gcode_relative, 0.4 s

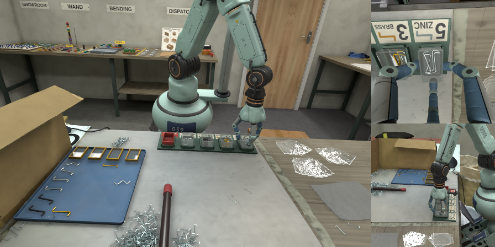R 262 266 46, 0 0 -100, 53 85 0, 43, tips 0 -36 146, 24 14 146, -22 13 146. Base. Camera 1017 14 488, -89 1 -45, -1 100 4

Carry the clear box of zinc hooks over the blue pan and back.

G91 G1 X0.0 Y0.2 Z-2.3 A0.0 B0.0 C0.0 S28.1
